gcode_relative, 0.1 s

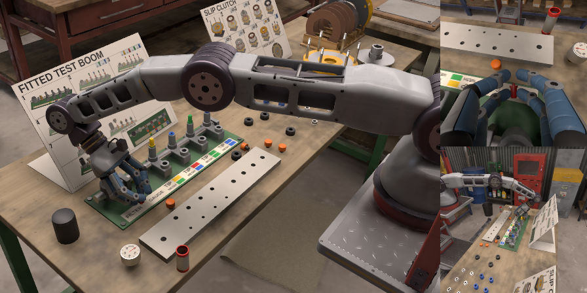R 765 262 852, -69 -16 -70, -22 98 0, 7, tips 18 -11 146, 18 11 147, -18 12 147, -18 -12 147. Base. Camera 162 734 1576, 48 -63 -61, -78 -63 3

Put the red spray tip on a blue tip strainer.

G91 G1 X1.8 Y-4.9 Z4.4 A1.1 B-2.1 C-0.3 S6.5
